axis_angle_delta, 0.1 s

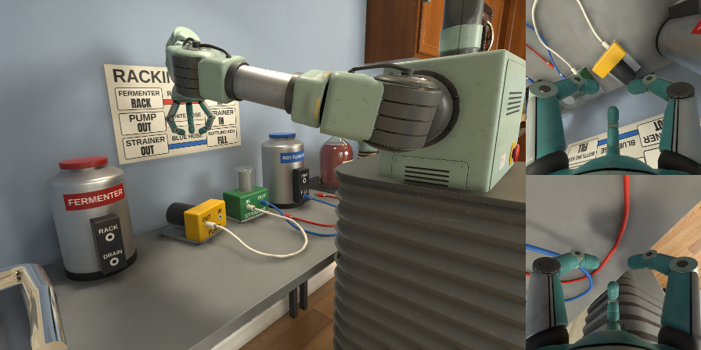R 326 -261 58, 0 0 -100, -99 -12 0, 44, tips 0 -30 133, 26 15 132, -26 15 132. L 618 223 333, 0 0 -100, -1 100 0, 44, tips 0 30 133, 26 -15 133, -26 -15 133. Base. Camera -141 667 410, 71 -67 -24, -69 -72 -4

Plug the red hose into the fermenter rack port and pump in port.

right position: -0.4 -0.6 -0.7; rotation: 0.00 0.04 1.00 3.1; gripper: 4.4; thumb: 0.0 0.0 0.0; index: 0.0 0.0 0.0; middle: -0.1 0.1 0.0
left position: 0.0 0.0 0.0; gripper: 4.5; thumb: 0.0 0.0 -0.1; index: 0.1 0.0 0.0; middle: 0.0 0.0 0.0
